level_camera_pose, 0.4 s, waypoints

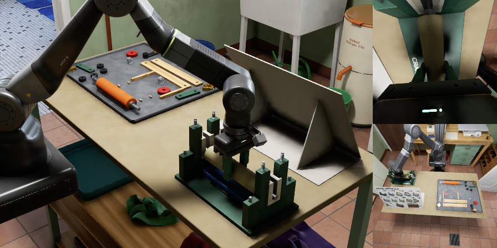R 117 821 1125, 0 100 0, -79 0 -61, 43. Base. Camera 890, -1 51 86, 100 1 0
R529705531500600500421500439043 B500500500

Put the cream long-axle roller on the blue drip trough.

R529705531500600500421500438058
